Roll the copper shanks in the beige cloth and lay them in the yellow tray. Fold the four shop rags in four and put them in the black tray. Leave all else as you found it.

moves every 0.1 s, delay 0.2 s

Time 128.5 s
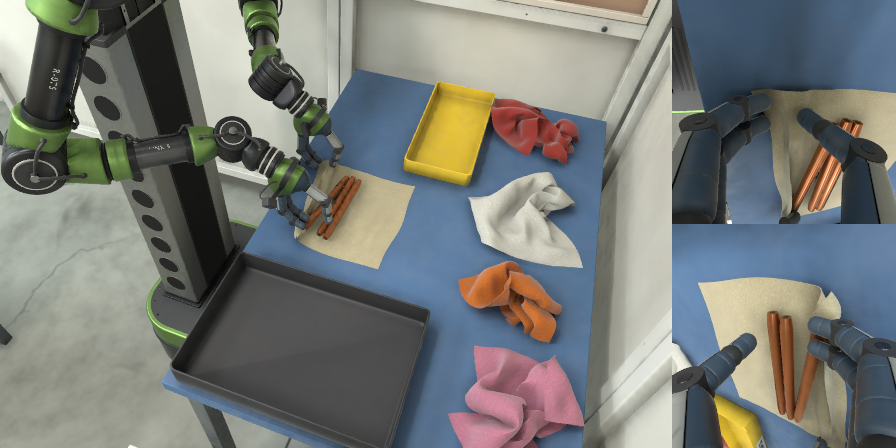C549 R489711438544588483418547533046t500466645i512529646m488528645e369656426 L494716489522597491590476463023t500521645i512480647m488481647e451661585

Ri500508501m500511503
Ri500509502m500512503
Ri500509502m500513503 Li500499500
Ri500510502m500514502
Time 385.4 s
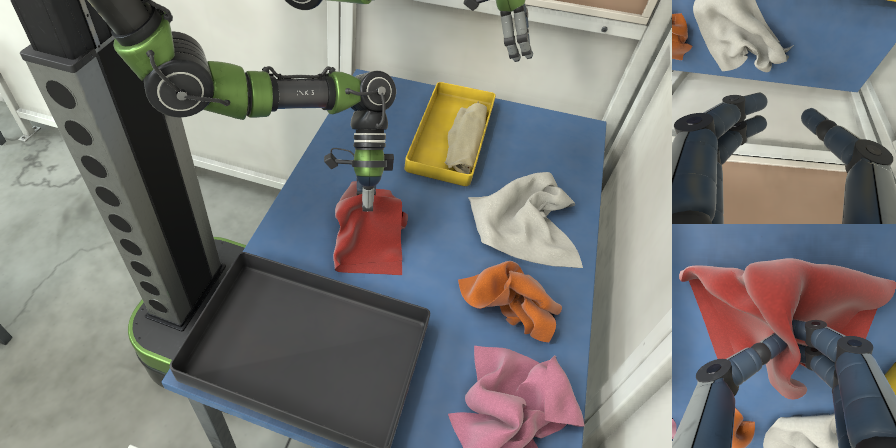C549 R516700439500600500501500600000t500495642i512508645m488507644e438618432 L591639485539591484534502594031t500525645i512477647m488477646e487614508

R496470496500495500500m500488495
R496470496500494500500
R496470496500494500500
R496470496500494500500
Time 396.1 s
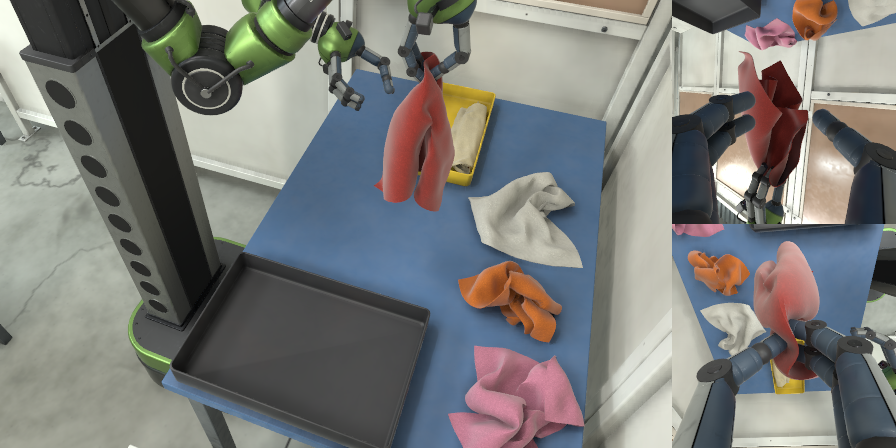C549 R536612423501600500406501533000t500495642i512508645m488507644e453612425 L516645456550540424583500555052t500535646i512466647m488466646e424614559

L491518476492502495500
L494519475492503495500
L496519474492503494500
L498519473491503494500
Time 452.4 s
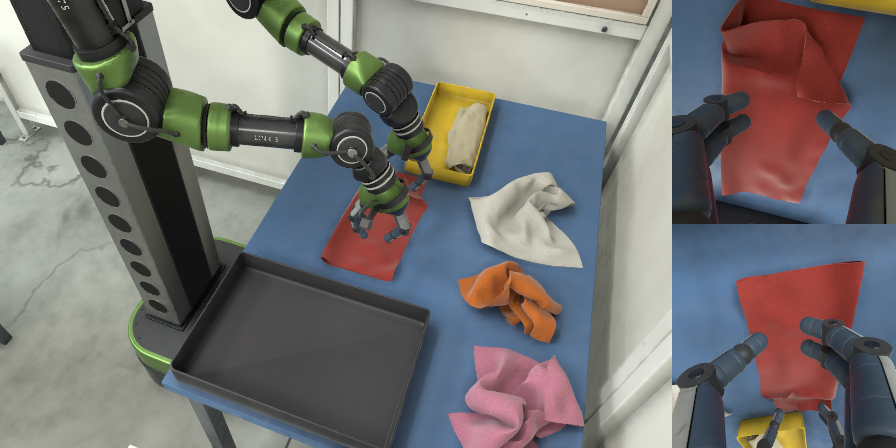C549 R520700419496600508408493538029t500476645i512522647m488522646e422623422 L534705462488599505595513471060t500539645i512461647m488462647e459623516

R495508508496500498500 L503496506497501492500
R495508507497499498500 L503498506497500491500
R495509507497499498500 L502500506497500491500
R495509506497500499500 L501502505497501491500
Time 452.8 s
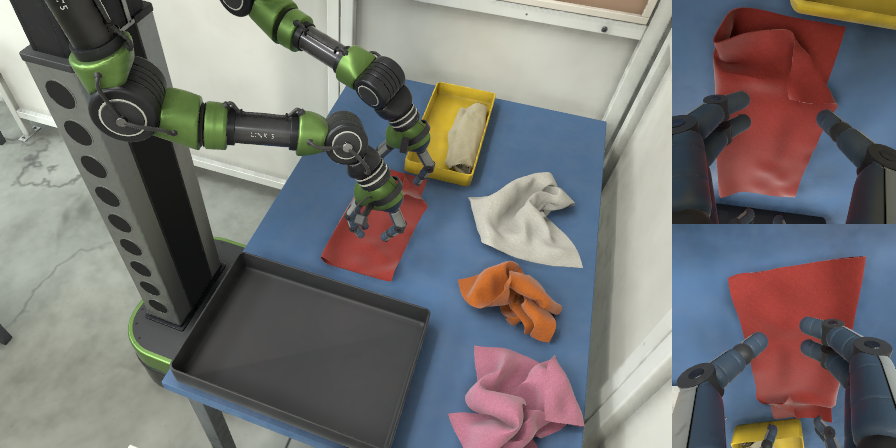C549 R519702422498600504408497539029t500476645i512522647m488522646e420623422 L536704464497600501595503470060t500539645i512461647m488462647e455623519

R495510506498500499500 L500504505497501492500
R496510506 L501505505497501492500
R496510505 L501506505497501492500
R496510504 L501506505497501491500
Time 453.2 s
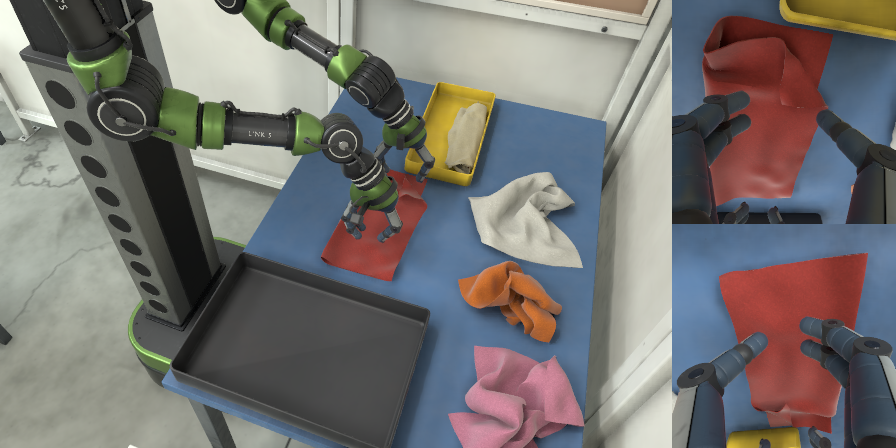C549 R518705424500600501408499538029t500476645i512522647m488522646e419623423 L537704465507600498595493469060t500539645i512461647m488462647e451624522

R496510503 L500506505497501491500
R496511503 L500506505496501491500
R497511503 L500506504496501492500
R497511503 L500506504496501492500
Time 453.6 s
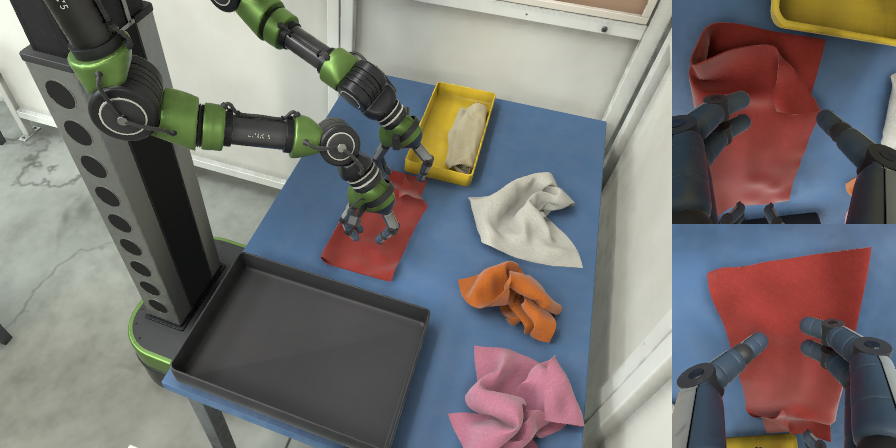C549 R517709425500600500407500538029t500476645i512522647m488522646e420623423 L538706467516599494594483469060t500539645i512461647m488462647e448624524

R497511503 L500506505497501492500
R497511502 L500506505497501492500
R497510502 L501505504498501493500
R498507502 L500504503498501494500
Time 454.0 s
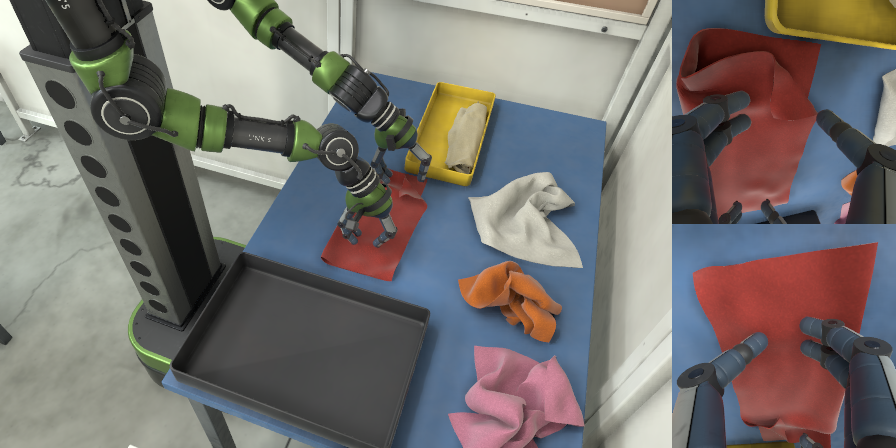C549 R516713426500600500407500538029t500476645i512522647m488522646e420623423 L539709468524596490591474469060t500539645i512461647m488462647e446624526

hold
L499501501499500498500
R499500500 L499499500
hold
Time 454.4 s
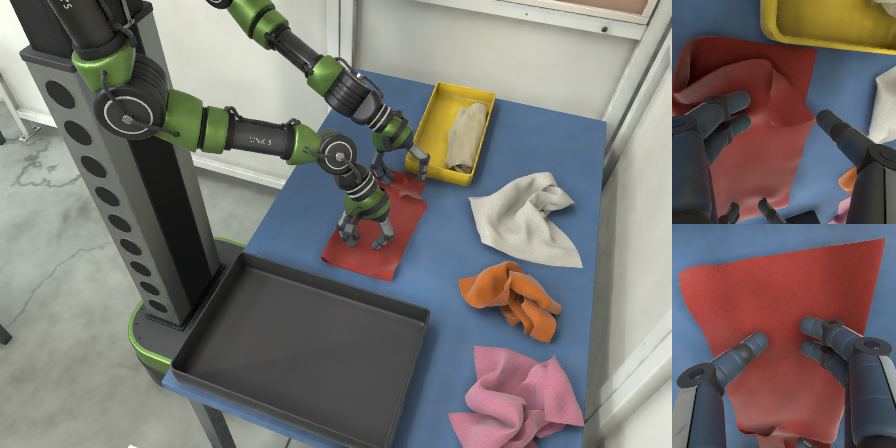C549 R515715427500600500407500538029t500476645i512522647m488522646e421623424 L539710469531594487589467468060t500539645i512461647m488462647e444624527

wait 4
R499500500
R499501500
hold
R500501500
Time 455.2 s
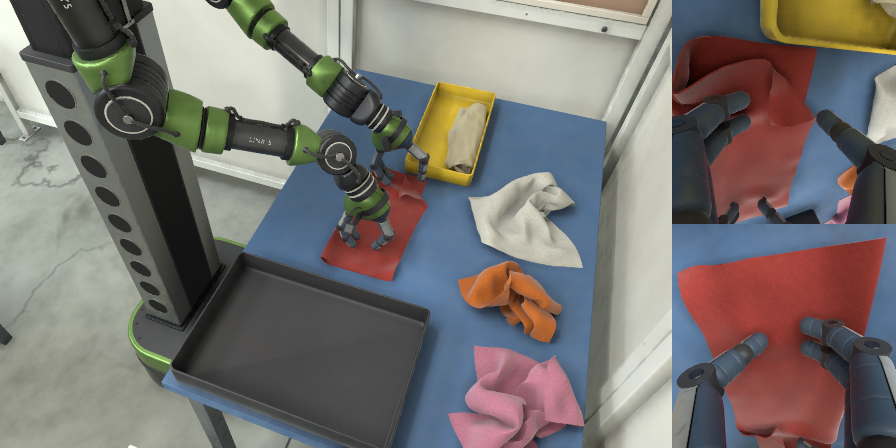C549 R515716427500600500407500538029t500476645i512522647m488522646e421623424 L539710469531594487589466469060t500539645i512461647m488462647e444624527

R500501500
hold
hold
R499500500
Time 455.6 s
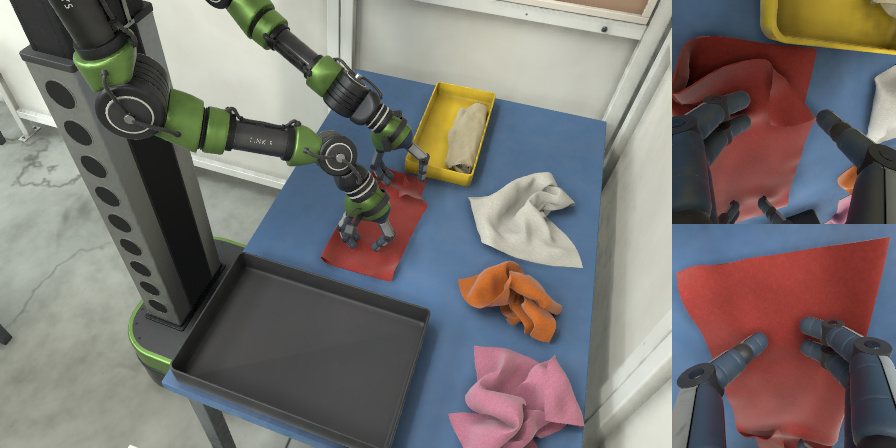C549 R515716427500600500407500538029t500476645i512522647m488522646e422623424 L539710469531594487589466469060t500539645i512461647m488462647e444624527

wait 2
L501501500
R499500501 L502502500
L505503500
L507504500
R499500500 L508505499
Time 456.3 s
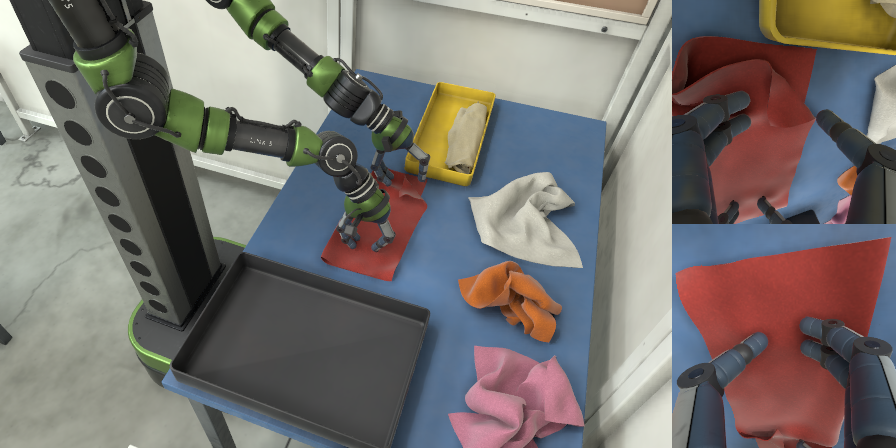C549 R515716427500600500407500538029t500476645i512522647m488522646e422623424 L539710469531594487589466469060t500539645i512461647m488462647e445624527

L509504498
R499501500 L509503498
L509502498
R499500500 L510501498
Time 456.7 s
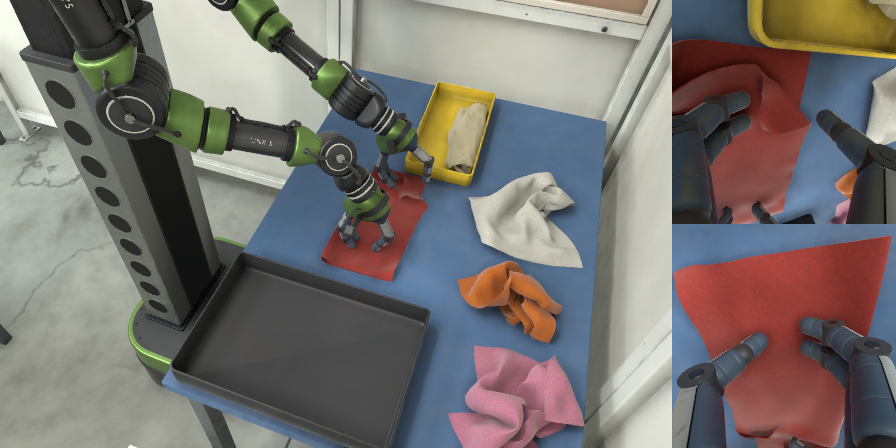C549 R515717427500600500407500538029t500476645i512522647m488522646e422623424 L542712469531594487589466469060t500539645i512461647m488462647e447624525

L510500497
L510500497
R499501500 L510499497
L510498497
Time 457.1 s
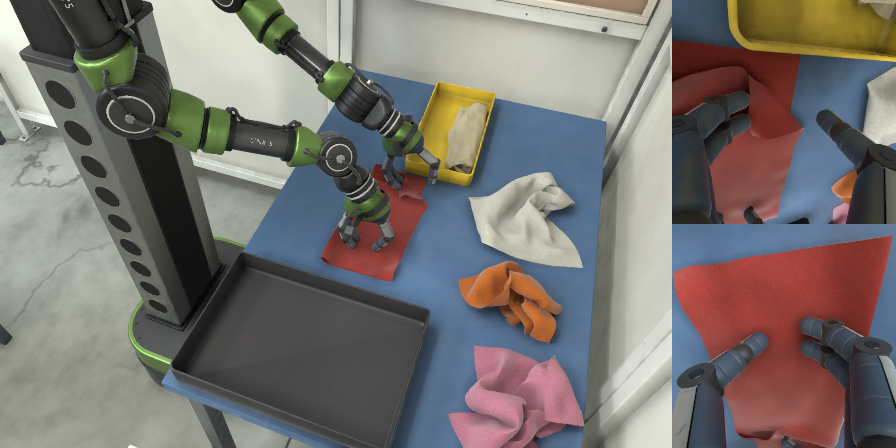C549 R515717427500600500407500538029t500476645i512523647m488522646e422623424 L546713468531594487589466469060t500539645i512461647m488462647e450624523

R499500500i500499500 L510497497
L509497497
L510495498
L509495498
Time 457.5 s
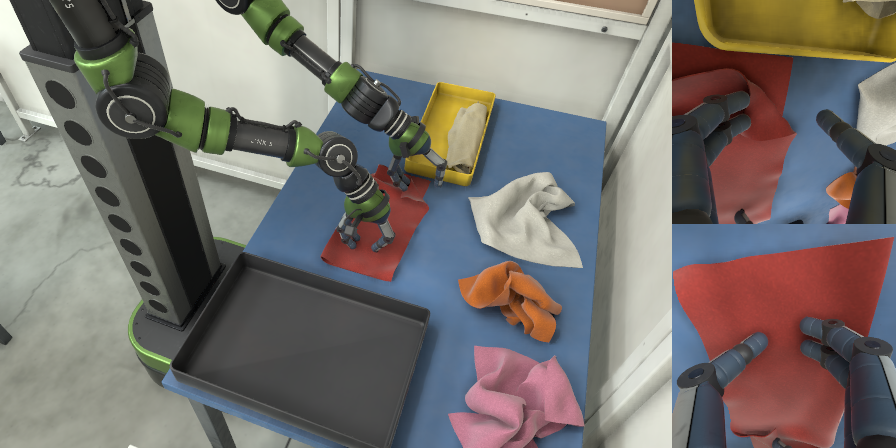C549 R515717427500600500407500538029t500476645i512522647m488522646e422623424 L549712467531594487589466469060t500539645i512461647m488462647e453624521

R499501500 L509494498
L509495498
R499500500 L510495499
L510497499
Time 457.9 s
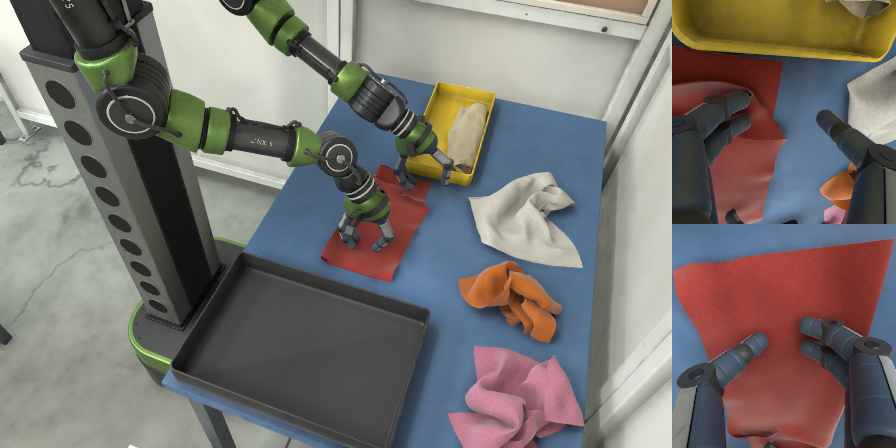C549 R515717427500600500407500538029t500476645i512522647m488522646e422623424 L552711466531594487589466469060t500539645i512461647m488462647e455623520

L510498498
L510499498
L511499498
Ri500501500m500500501 L511499499
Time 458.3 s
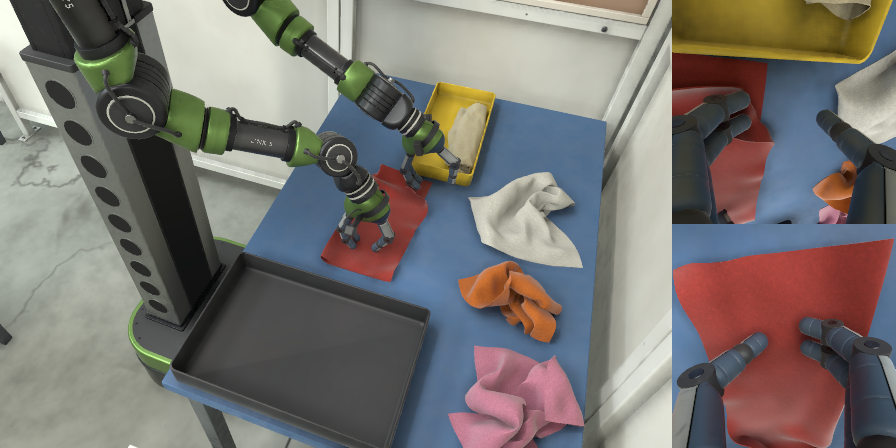C549 R515717427500600500407500538029t500476645i512522647m488522646e422623424 L556710466531594487589466469060t500539645i512461647m488462647e458623519

L510500499
L510501499
L510501498
L510503498
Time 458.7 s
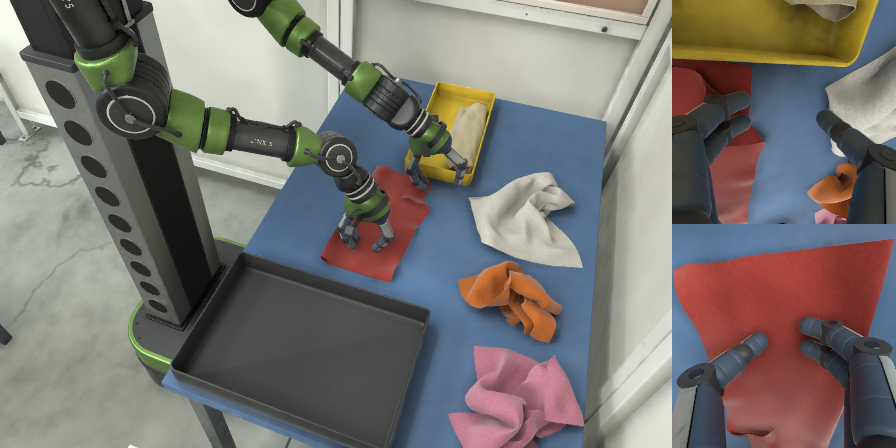C549 R515717427500600500407500538029t500476645i512522646m488522647e422623424 L559710465531594487589466469060t500539645i512461647m488462647e461623517

L509503498
L508502498
L506501499
Rm500501500 L504500499
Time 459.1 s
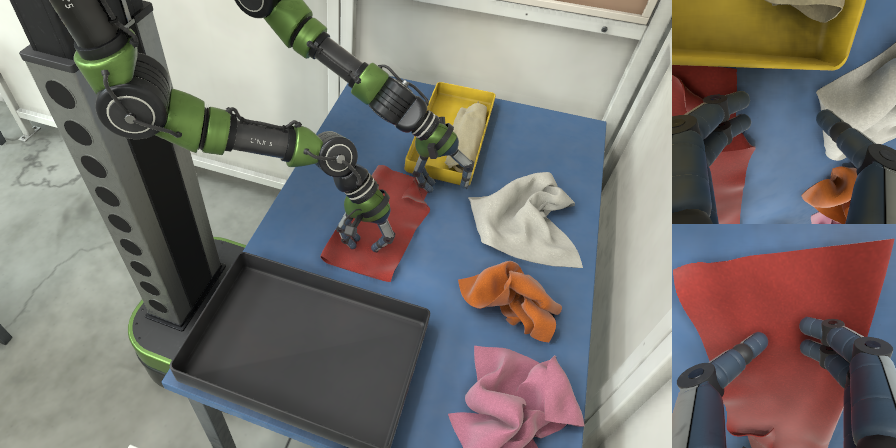C549 R515717427500600501407500538029t500476645i512522646m488522647e422623424 L563711464531594487589466469060t500539645i512461647m488462647e465622515

hold
hold
hold
L498490500501498502500
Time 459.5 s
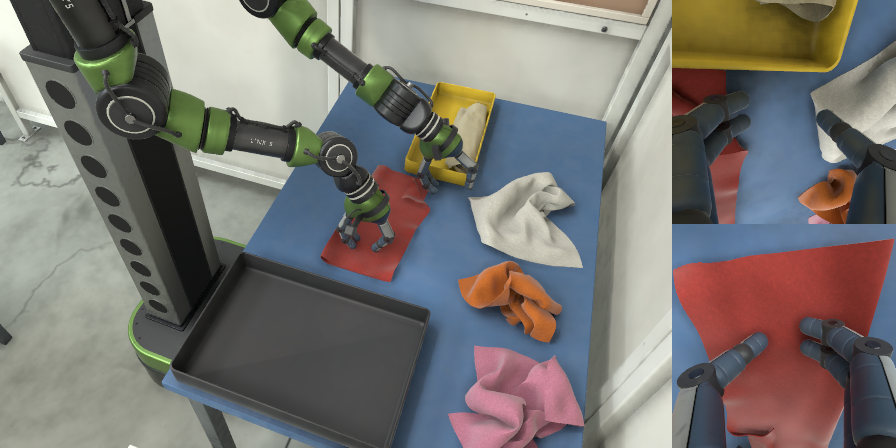C549 R515717427500600501407500538029t500476645i512522646m488522647e422623424 L565712464531594487589466469060t500539645i512461647m488462647e467621514

L496480501502496505500
Ri500500501 L491468503503495510500
L486460506503494513500
L479459511502494514500
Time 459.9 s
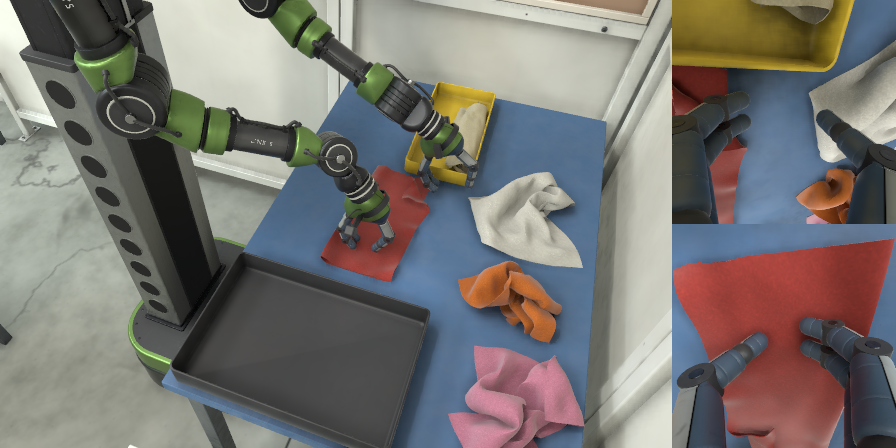C549 R515717427500600501407500538029t500476645i512522646m488522647e422623424 L565709464530595489590468470060t500539645i512461647m488462647e466622514

L474462517500494512500
L470468525498493509500
L467473532497492507500
L464477537497491506500
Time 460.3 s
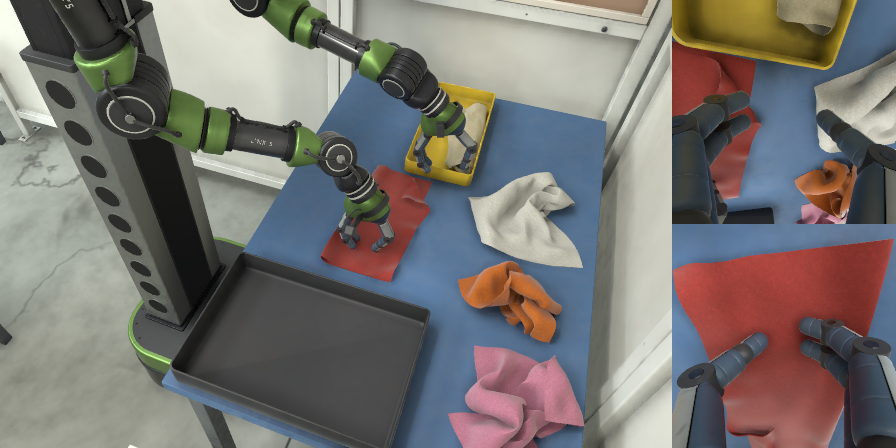C549 R515717427500600501407500538029t500476645i512522647m488522647e422623424 L559697468517598493595481476060t500539645i512461647m488462647e460623518

L463479539496491506500
Ri500501500 L462481540496491506500
L461484539496491506500
L460487539497491505500
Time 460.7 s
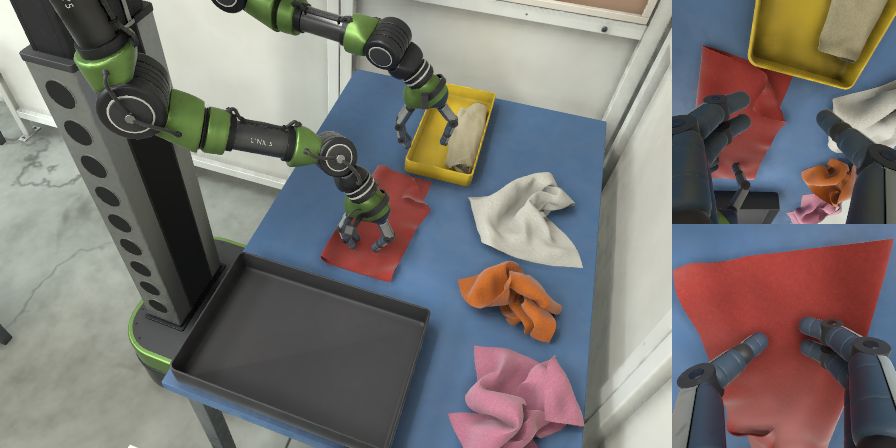C549 R515717427500600500407500538029t500476645i512522647m488522647e422623424 L548689479511599490598488486060t500539645i512461647m488462647e448624525

L458490538498491503500
L457493538499492502500
L457495536500492502500
L462497531500493501500
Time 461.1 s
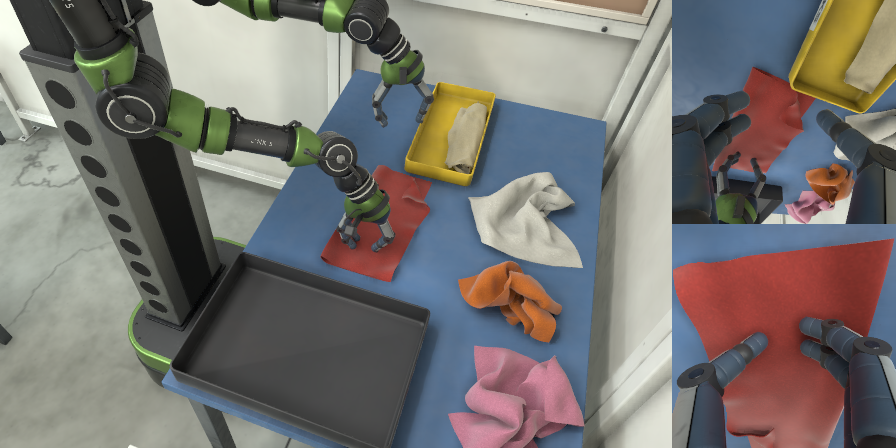C549 R515717427500600500407500538029t500476645i512522647m488522647e422623424 L536684492507599487600493496060t500539645i512461647m488462647e434622530

L470499524500494501500
L481500515
hold
hold
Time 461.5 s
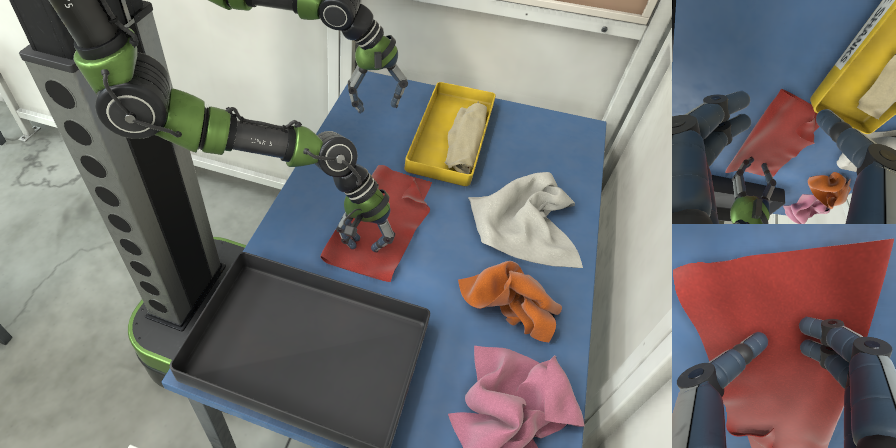C549 R515717427500600500407500538029t500476645i512522647m488522647e422623424 L523683502506599486600494505060t500539645i512461647m488462647e419619533

R499501500i500501500
hold
hold
R499500500
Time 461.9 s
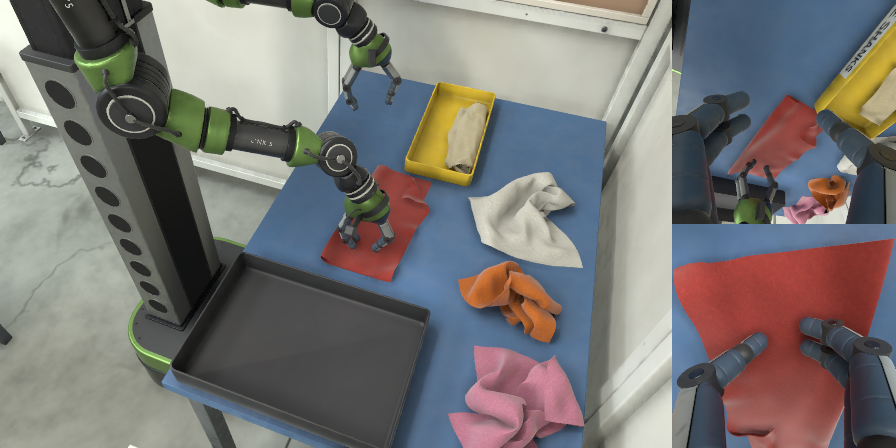C549 R515717427500600500407500538029t500476645i512522646m488522646e422623424 L521683504506599487600495506060t500539645i512461647m488462647e417618533

R497500501499501500500
R493500502499503500500
R487501505499506500500 L499499500
R481501507500509499500
R477501510500511499500m500502501
R475501510500511500500i500501501
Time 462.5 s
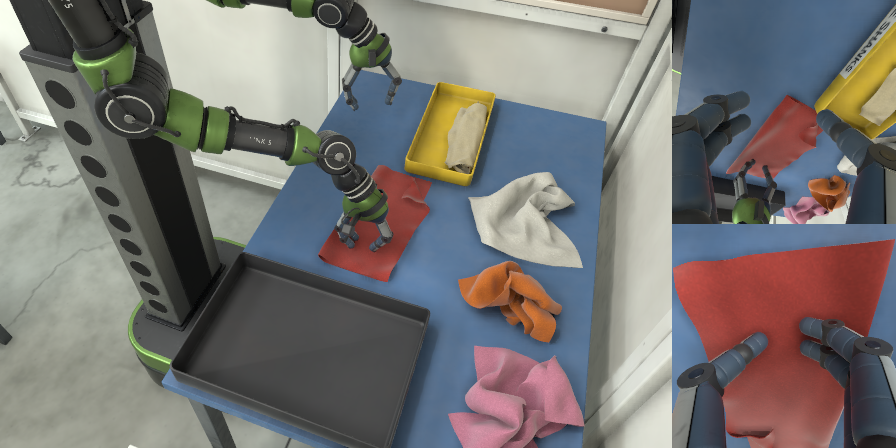C549 R514717427500600500409500540028t500476645i512522646m488522646e421623424 L521683504506599487600495506060t500539645i512461647m488462647e417618533

R476501510500512500500
R477501510500512500500m500503501
R479501510500512500500i500502501
R481501509499512500500
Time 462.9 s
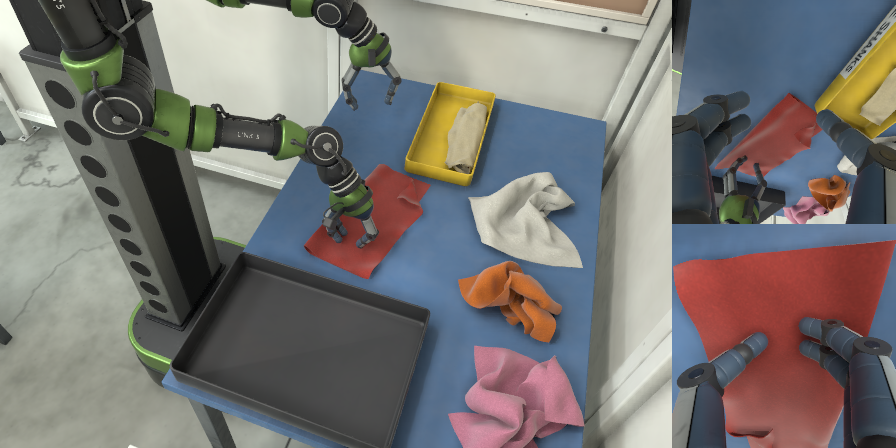C549 R507717431500600500414500551028t500476645i512522646m488521646e416623424 L521683504506599487600495506060t500539645i512461647m488462647e417618533

R482501509500512500500i500503501
R484501508500512500500m500504501
R486501509500512500500
R487501508500512500500
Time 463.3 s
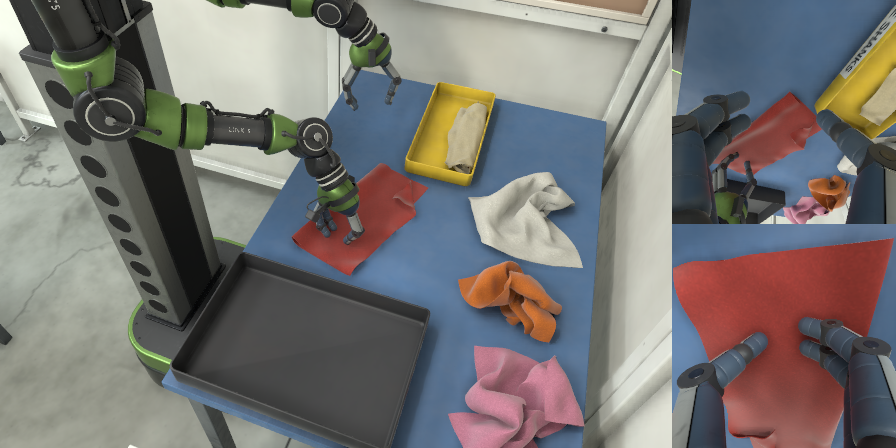C549 R501717434500600500422500562028t500476645i512521646m488521646e412624423 L521683504506599487600495506060t500539645i512461647m488462647e417618533

R489501508500512500500i500503501
R490501507500512500500
R490501508500512500500i500504501
R491501508499512500500
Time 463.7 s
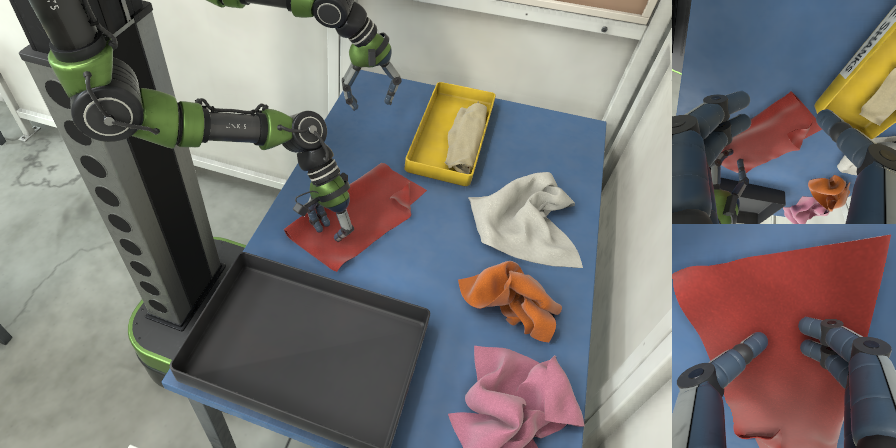C549 R497717436500600500431500572029t500476645i512522646m488522646e411624423 L521683504506599487600495506060t500539645i512461647m488462647e417618533

R491501508499512500500
R491501507500512500500
R491501507500512500500
R491501508500513500500
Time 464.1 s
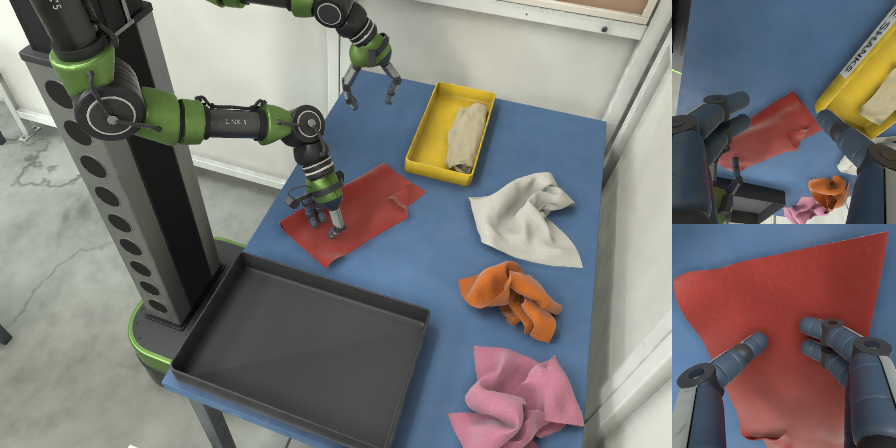C549 R494717439500600499441501581029t500476645i512522647m488523646e412624424 L521683504506599487600495506060t500539645i512461647m488462647e417618533

R491501508500513500500
R491501508500512500500m500502501
R491501507500512500500
R491501507500512500500
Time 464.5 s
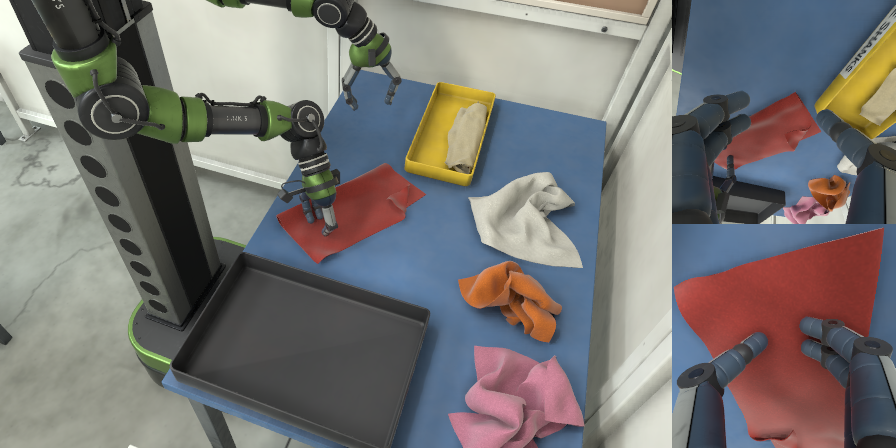C549 R492717441500600500453500588029t500476645i512522647m488523647e413624424 L521683504506599487600495506060t500539645i512461647m488462647e417618533

R491501507500512500500
R491501508500512501500
R491501508500512501500
R491501508500512500500m500501501
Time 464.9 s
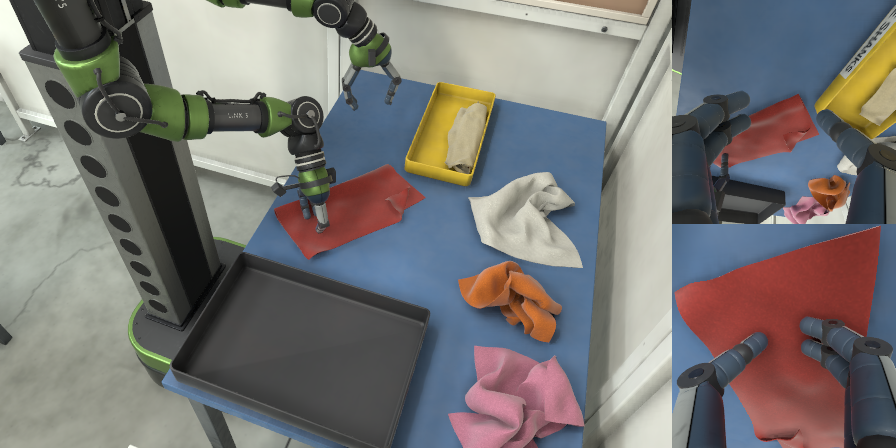C549 R489717443500600500465500594029t500476645i512523647m488523647e413624425 L521683504506599487600495506060t500539645i512461647m488462647e417618533

R491501508500512500500i500502501
R491501508499512500500
R491501508499512500500
R491501508500512501500
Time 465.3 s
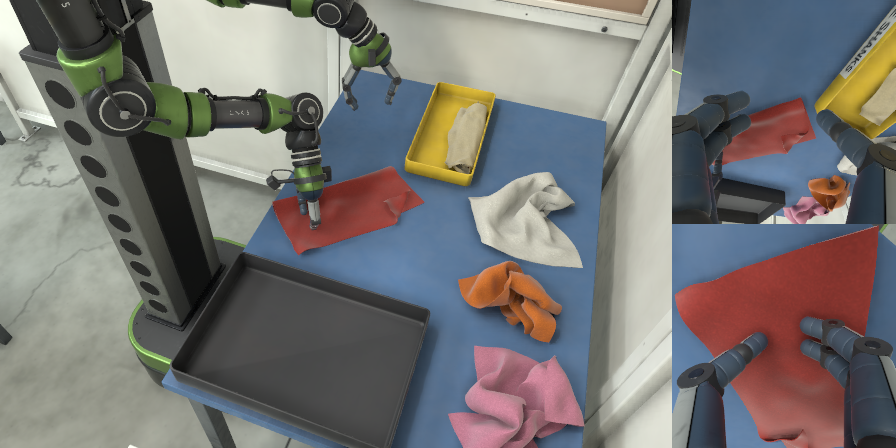C549 R486717446500600500478500597029t500476645i512523647m488522647e414623426 L521683504506599487600495506060t500539645i512461647m488462647e417618533

R491501508500512501500
R492501508500512500500
R491501509500512500500
R491501508500513500500
